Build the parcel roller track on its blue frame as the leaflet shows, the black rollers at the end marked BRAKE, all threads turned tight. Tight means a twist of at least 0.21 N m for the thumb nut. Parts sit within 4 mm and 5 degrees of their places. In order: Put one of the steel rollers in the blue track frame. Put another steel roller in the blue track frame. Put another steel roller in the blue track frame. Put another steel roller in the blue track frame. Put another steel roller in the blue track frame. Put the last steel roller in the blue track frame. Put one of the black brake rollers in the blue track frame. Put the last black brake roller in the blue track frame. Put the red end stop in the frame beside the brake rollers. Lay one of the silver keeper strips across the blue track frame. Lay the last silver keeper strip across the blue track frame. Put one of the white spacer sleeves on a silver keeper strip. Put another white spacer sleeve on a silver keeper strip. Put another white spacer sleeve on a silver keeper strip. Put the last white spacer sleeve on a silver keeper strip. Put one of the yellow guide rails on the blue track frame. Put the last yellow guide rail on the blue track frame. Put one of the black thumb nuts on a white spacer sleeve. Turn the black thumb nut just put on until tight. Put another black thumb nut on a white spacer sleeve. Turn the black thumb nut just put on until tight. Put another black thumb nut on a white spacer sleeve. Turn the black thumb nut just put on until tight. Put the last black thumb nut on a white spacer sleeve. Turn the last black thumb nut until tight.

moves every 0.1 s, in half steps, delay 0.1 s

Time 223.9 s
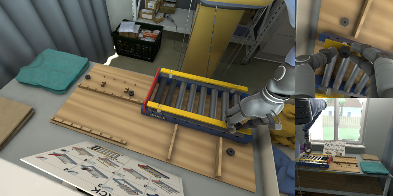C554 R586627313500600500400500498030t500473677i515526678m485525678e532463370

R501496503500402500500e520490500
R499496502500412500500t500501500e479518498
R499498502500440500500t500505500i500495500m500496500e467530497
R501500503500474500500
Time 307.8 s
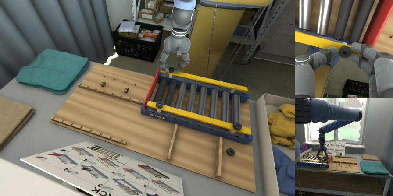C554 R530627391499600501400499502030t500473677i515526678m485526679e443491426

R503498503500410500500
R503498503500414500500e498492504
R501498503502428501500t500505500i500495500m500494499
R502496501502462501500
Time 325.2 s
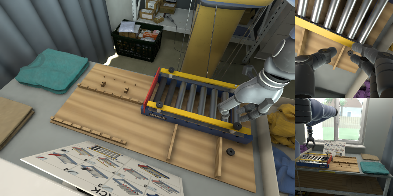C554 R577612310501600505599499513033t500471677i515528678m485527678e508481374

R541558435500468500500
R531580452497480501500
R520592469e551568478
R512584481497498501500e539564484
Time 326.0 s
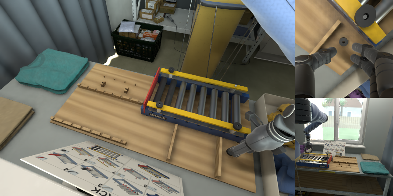C554 R586638294499600506594498535033t500471677i515528678m485527678e528499365

hold
hold
R501498503
hold
R498498504
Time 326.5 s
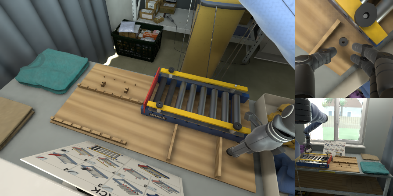C554 R586639294499600506594499535033t500471677i515528678m485527678e528499365

hold
hold
hold
R504516502498500499500
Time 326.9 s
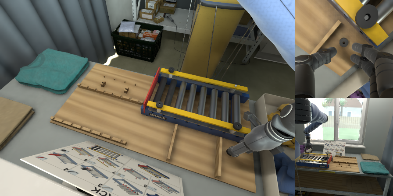C554 R585639294499600506594499535033t500471677i515528678m485527678e527499365

R506534502
R503548503
R504550502499500497500
R504542502e512532497
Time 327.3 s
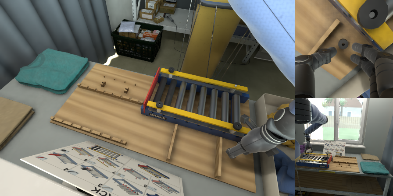C554 R586646294500600505594499535033t500471677i515528678m485527678e528505365

R502526501e514520497
R504510502e510516496
Re504512500
hold
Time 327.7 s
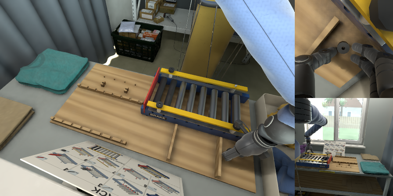C554 R586653294501600505594497535033t500471677i515528678m485527678e529509365

Rt500504500i500496500m500496500
Rt500505500i500495500m500495500
Ri500495500m500495500
Rt500503499i500498499m500498499
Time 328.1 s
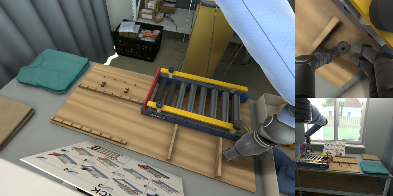C554 R586653294501600505594497535026t500475677i515524678m485524678e529509365

Rt500507497i500495498m500494498
R508498497t500508498i500495499
R514498493t500508498i500493499m500494499
R518498493i500492498m500496499
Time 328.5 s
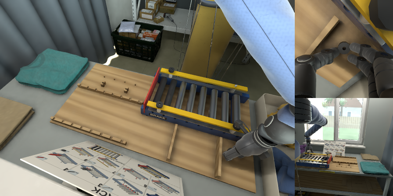C554 R587653293501600505594497535019t500479675i515523678m485518677e531510365

R518498493t500504499i500493498m500498500
Rt500501499i500498499m500501500
Rt500499500i500501500m500503501
Rt500498500i500503500m500505500
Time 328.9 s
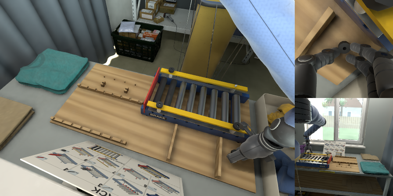C554 R589653292501600505594497535018t500479676i515523678m485516676e533510364

Rt500497500i500504500m500506500
Rt500496500m500505500
Ri500501500m500504501
Rt500497501m500504501
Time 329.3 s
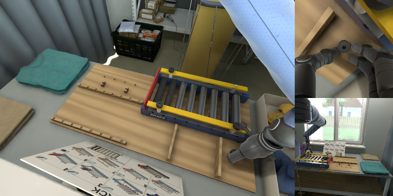C554 R589653292501600505594497535027t500475676i515527678m485522676e533510364

R502496501t500497501m500504501
hold
Rt500498500
hold
Rt500499500
R501498503499502502500
R499496508497508501500
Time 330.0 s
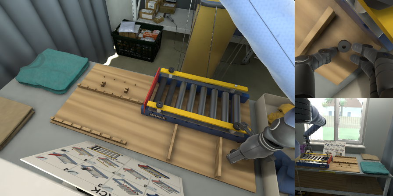C554 R589653292501600505594497535032t500472676i515527678m485526678e533510364

R496496516496516500500
R492496518494520500500
R495498517494518500500
R498498510496510500500
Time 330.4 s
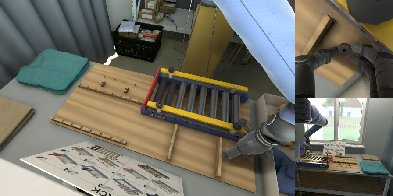C554 R588653295501600501597499523033t500472676i515527678m485526678e525510366

hold
hold
Rt500504500i500496500m500497500
Ri500495500m500496500
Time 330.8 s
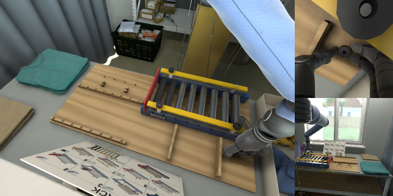C554 R588653295501600500598499521032t500472676i515527678m485526678e525511366

Rt500505500i500495500
Rt500504500i500495500m500496500
Rt500504500i500495500m500496500
Rt500504500i500495500
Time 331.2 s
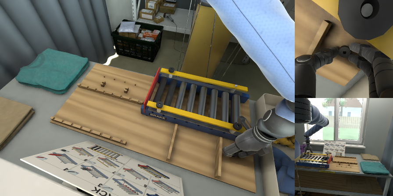C554 R587653295501600500598499521022t500477676i515521678m485522678e525511366

Rt500499500i500495500m500501500
Rt500503499i500497499m500498500
Rt500511496i500493497m500492498
Rt500515494i500491496m500490497
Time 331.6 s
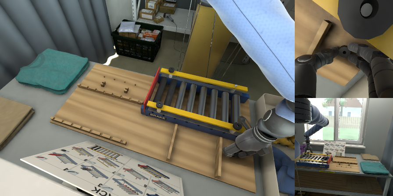C554 R588653295501600500598499521019t500477677i515518678m485521678e525510366

Rt500512496i500492497m500493498
Rt500512495i500491496m500491496
Ri500490496
Rt500513495
